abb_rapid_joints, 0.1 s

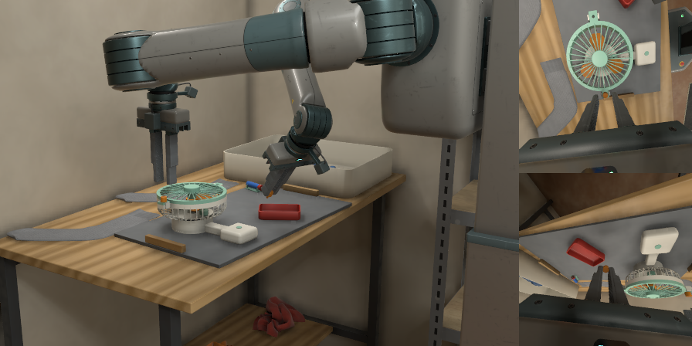R joints 92 -1 -134 126 48 -93 -17, 490 -67 108, 60 -26 -76, 39 92 0, 13. L joints 82 28 -93 89 82 -83 -32, 653 138 158, 0 0 -100, -100 5 0, 32. Torso joints 786. Base. Camera -400 1298 569, 54 -80 -25, -83 -56 0
T_ROB_R: MoveAbsJ [92.2,-1.3,-134.3,126.1,48.2,-93.1,-17.0], vmax, fine, tool0;
T_ROB_R: g_MoveTo 13.4;
T_ROB_L: MoveAbsJ [81.6,28.3,-92.5,88.9,82.4,-83.4,-31.8], vmax, fine, tool0;
T_ROB_L: g_MoveTo 31.8;
Set_torso [786.5];
Set_base [0.0,0.0,0.0];

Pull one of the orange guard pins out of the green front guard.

T_ROB_R: MoveAbsJ [84.2,-7.5,-147.2,126.9,28.4,-102.9,-15.2], vmax, fine, tool0;
T_ROB_R: g_MoveTo 0.0;
T_ROB_L: MoveAbsJ [81.5,29.4,-92.5,89.0,82.4,-83.4,-32.9], vmax, fine, tool0;
